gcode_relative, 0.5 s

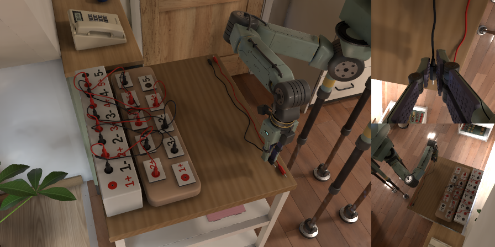R 581 212 57, 3 0 -100, -98 -22 -3, 10. Base. Camera 1041 749 920, -23 -62 -75, -95 30 4

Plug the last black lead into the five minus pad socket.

G91 G1 X62.0 Y-109.2 Z48.3 A-17.6 B-9.9 C21.9 S0.0
